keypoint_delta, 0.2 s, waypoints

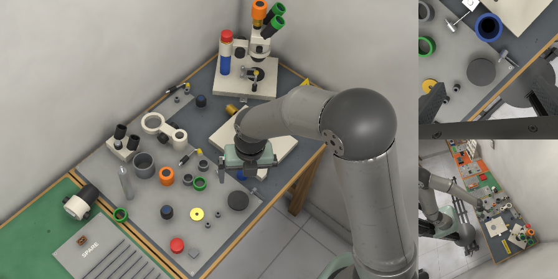R 99 1005 570, 1 100 0, 100 -1 7, 110. Base. Camera 1118, 1 83 56, 100 -1 0

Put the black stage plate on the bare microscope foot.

R489519494499499504499501497 B500500500
